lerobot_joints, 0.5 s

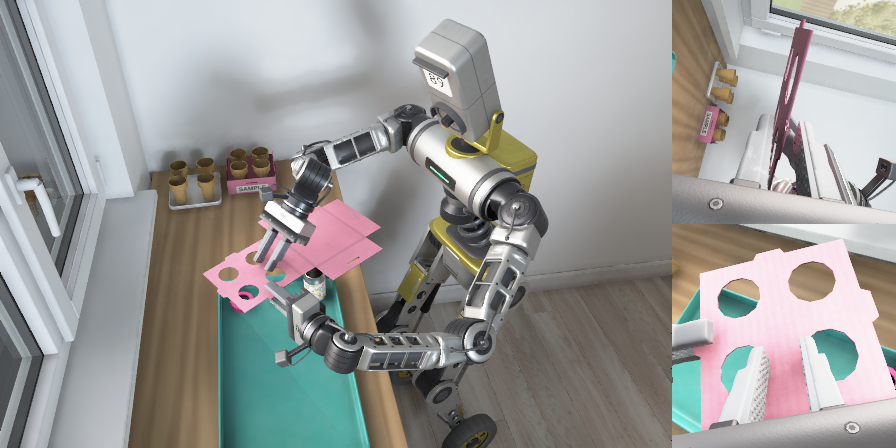R joints 82 4 -55 81 -140 93 44, 587 39 275, 67 18 -72, 26 -97 0, 27. L joints 56 29 -28 66 -57 66 22, 605 114 261, 25 -97 0, 0 0 100, 18. Torso joints 407. Base. Camera 881 898 1147, -36 -67 -65, -88 48 0
{"right_j1.pos": 81.7, "right_j2.pos": 3.6, "right_j3.pos": -55.3, "right_j4.pos": 80.9, "right_j5.pos": -140.4, "right_j6.pos": 92.6, "right_j7.pos": 44.2, "right_grip.pos": 24, "left_j1.pos": 55.9, "left_j2.pos": 28.6, "left_j3.pos": -28.3, "left_j4.pos": 65.8, "left_j5.pos": -57.4, "left_j6.pos": 65.8, "left_j7.pos": 22.4, "left_grip.pos": 16, "t1.pos": 407.3, "forward.pos": 0.0, "left.pos": 0.0, "turn_left.pos": 0.0}

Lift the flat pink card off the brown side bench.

{"right_j1.pos": 81.7, "right_j2.pos": 3.5, "right_j3.pos": -55.3, "right_j4.pos": 80.9, "right_j5.pos": -140.4, "right_j6.pos": 92.6, "right_j7.pos": 44.2, "right_grip.pos": 22, "left_j1.pos": 55.7, "left_j2.pos": 28.4, "left_j3.pos": -28.5, "left_j4.pos": 66.1, "left_j5.pos": -57.6, "left_j6.pos": 65.1, "left_j7.pos": 22.8, "left_grip.pos": 0, "t1.pos": 407.3, "forward.pos": -0.3, "left.pos": 0.0, "turn_left.pos": 0.0}
